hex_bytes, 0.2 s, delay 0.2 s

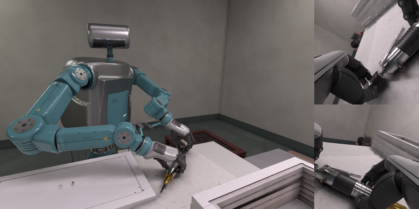R 59 352 540, 31 88 36, 91 -17 -37, 27, tips 15 25 124, 22 67 125, 5 66 125. L 117 351 686, 20 97 13, -92 14 37, 16, tips 15 -31 124, 22 -62 125, 5 -63 125. Camera 374, 0 22 98, 100 0 0

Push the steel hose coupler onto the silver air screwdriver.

800800800800800800DF98008008008008008008008008008338017EF800800800FB9800800800800800800800800800
